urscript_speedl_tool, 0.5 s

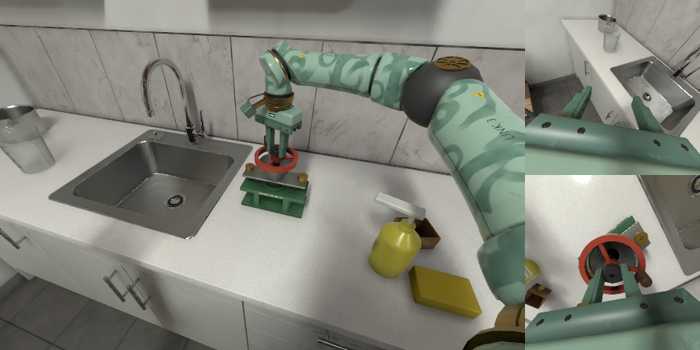R 38 327 526, 0 100 1, -75 -1 66, 30. L -478 229 209, -47 50 73, 84 -1 54, 72. Base. Head -28 38. Camera 1400, 0 62 79, 100 0 0

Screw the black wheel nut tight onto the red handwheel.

speedl(in_tool([0.000, 0.000, 0.000, 0.00, -0.01, 2.02]), a=5) # right
rq_move(206) # right
speedl(in_tool([0.000, 0.000, 0.000, 0.00, 0.00, 0.00]), a=5) # left
rq_move(89) # left
set_base([0.000, 0.000, 0.000])
set_head([0.00, 0.00])
